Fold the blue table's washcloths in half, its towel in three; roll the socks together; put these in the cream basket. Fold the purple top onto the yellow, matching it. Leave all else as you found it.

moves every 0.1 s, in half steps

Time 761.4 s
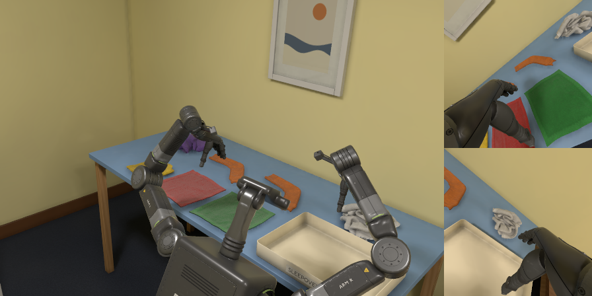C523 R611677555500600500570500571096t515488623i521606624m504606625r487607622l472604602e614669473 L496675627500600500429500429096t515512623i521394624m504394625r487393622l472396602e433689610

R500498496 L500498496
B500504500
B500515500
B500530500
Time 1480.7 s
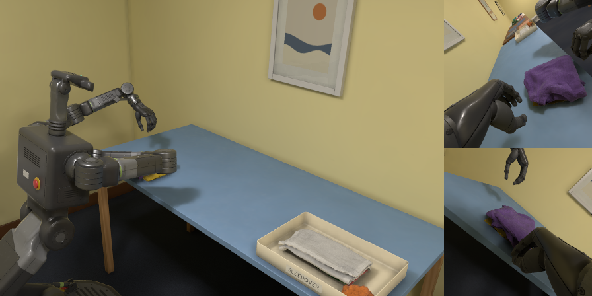C523 R396726686523593528561464571000t515542624i521552626m504550625r487551622l472553609e447682637 L407696760510599491415514551026t515474624i521432625m504433625r488432622l472430609e320673740

R498514500504514496500e472448534
hold
R502498496
hold
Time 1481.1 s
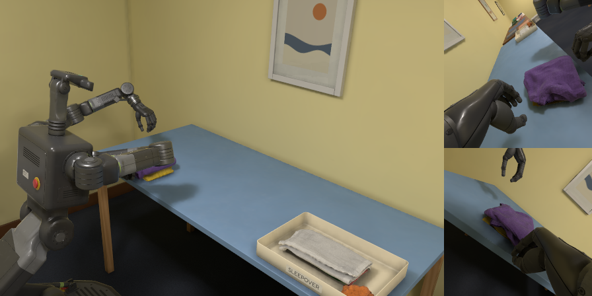C523 R397727686526593528563462568000t515542624i521552626m504549625r487551622l472553609e444676641 L407696759510599491415514551026t515474624i521432625m504433625r488432622l472430609e320673740

R500498500
R506502504
R514506510
R520506514t501503499i499497499
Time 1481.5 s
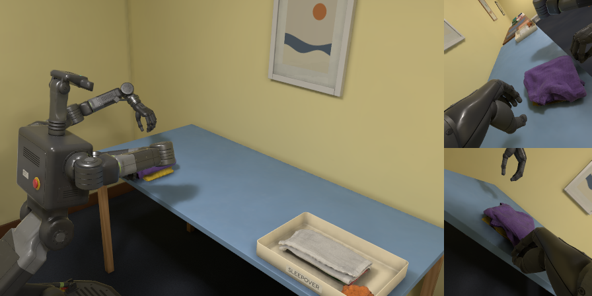C523 R398728687525593527563463568000t515542624i521552626m504549625r487551622l472553609e444676640 L406696760510599490415514551026t515474624i521432625m504433625r488432622l472430609e320673740

R520504516
R520500518
R520498518t501508498i500495498m500496499r500496500l500496500
R522498518t503519492i499489495m501493497
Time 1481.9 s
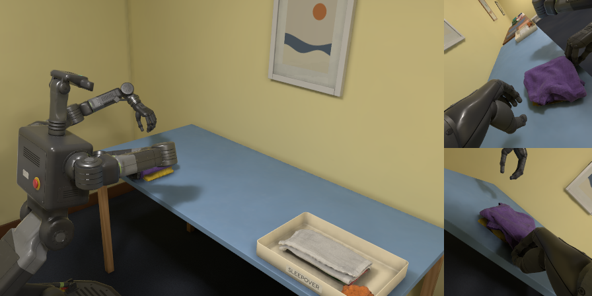C523 R402729691525593527563463568000t515543624i521552625m504549625r487549622l472551609e447675638 L406696760510599490415514551026t515474624i521432625m504433625r488432622l472430609e320673740

R520498518t504529485i498483492m501491495
R518496516t504528486e508488494
R514492512500500500500
R510484508t504523488i495486493
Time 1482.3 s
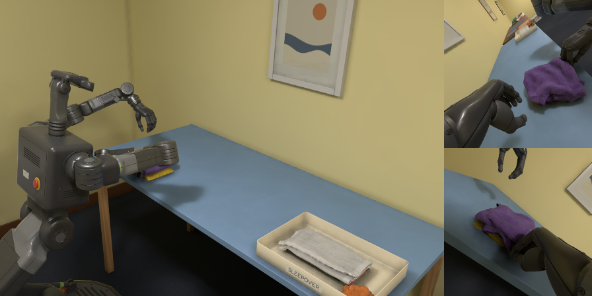C523 R406728695525593527563463568000t515550621i525548624m504548625r487547622l472549609e448673637 L406696760510599490415514551026t515474624i521432625m504433625r488432622l472430609e320673740

R508478506i495488494
R504480502
hold
Rt502513492i494492496
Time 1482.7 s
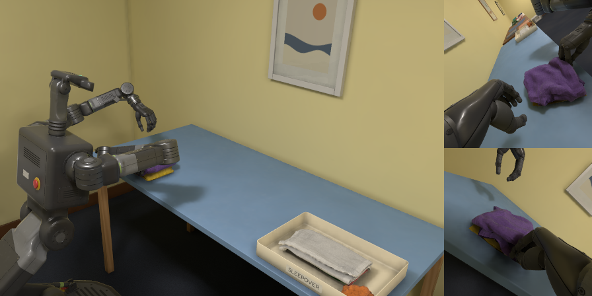C523 R407726696525593527563463568000t516557618i525546623m504545623r487547622l472549609e449672636 L406696760510599490415514551026t515474624i521432625m504433625r488432622l472430609e320673740

hold
Ri496490496
Ri499487494m500497500
hold
